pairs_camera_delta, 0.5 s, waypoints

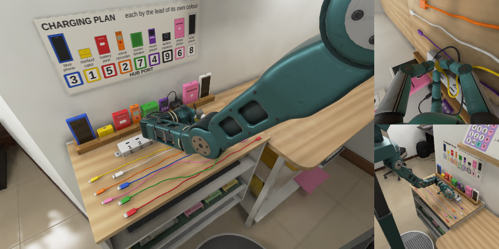R 33 -23 842, 43 2 90, -78 51 36, 14, tips 0 -14 153, 14 8 153, -14 8 153. Base. Camera 592, 1 -74 -67

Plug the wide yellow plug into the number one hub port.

position x=-1 y=+4 z=+4 rotation rx=+3.8 ry=-0.8 rz=-0.5 grip=-14 thumb thumb_x=+0 thumb_y=+0 thumb_z=+0 index index_x=-8 index_y=-4 index_z=-4 middle middle_x=+8 middle_y=-4 middle_z=-4
